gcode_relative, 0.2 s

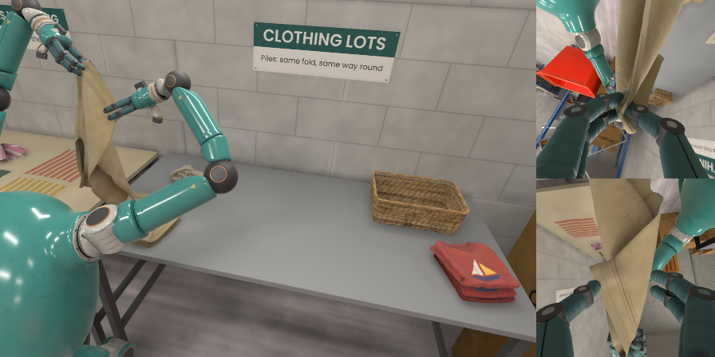R 382 -109 481, -2 90 -44, -100 1 6, 65, tips 0 -42 146, 12 41 146, -12 40 147. L 392 -4 596, -18 -74 -65, 96 1 -27, 0, tips 0 5 145, 12 -10 147, -12 -11 146. Base. Camera -439 -762 828, 84 17 -52, 22 -97 4

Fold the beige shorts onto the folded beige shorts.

T1 G91 G1 X-1.2 Y-0.4 Z-1.3 A-0.3 B0.4 C0.0 S65.4
T2 G91 G1 X-0.1 Y-1.1 Z-0.5 A0.0 B2.2 C0.0 S0.0
